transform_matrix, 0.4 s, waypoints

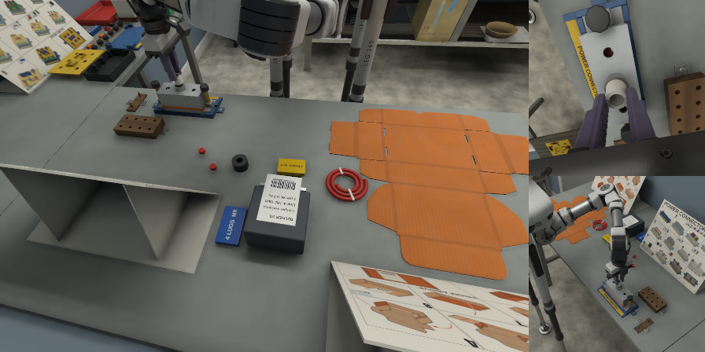R 388 -407 127, 0 -2 -100, 100 -4 0, 21. Base. Camera 996 -5 524, -57 -16 -81, -18 98 -7
matrix: 0.036 0.999 -0.001 0.388 0.999 -0.036 -0.018 -0.407 -0.018 0.000 -1.000 0.127; gripper: 0.021
base: 0.000 0.000 0.000

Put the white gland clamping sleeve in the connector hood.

matrix: 0.035 0.999 -0.013 0.387 0.993 -0.036 -0.116 -0.407 -0.116 -0.009 -0.993 0.122; gripper: 0.000
